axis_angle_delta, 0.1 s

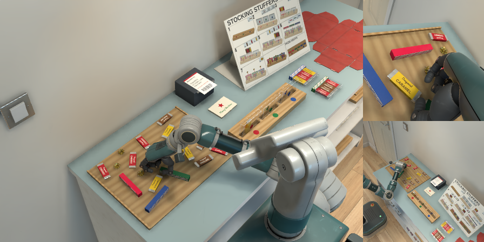R 548 -101 30, -7 10 -99, 80 59 0, 16, tips 17 25 106, 17 69 108, 6 43 74, -10 40 66, -22 39 59. Base. Camera -89 419 1149, 48 -49 -73, -72 -69 -2

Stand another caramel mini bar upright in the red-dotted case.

position: -0.3 0.1 0.0; rotation: 0.09 0.08 -0.99 9.6; gripper: 1.6; index: 0.0 0.0 0.0; middle: 0.0 0.0 -0.1; ring: 0.0 0.0 0.0; little: 0.0 0.0 0.0
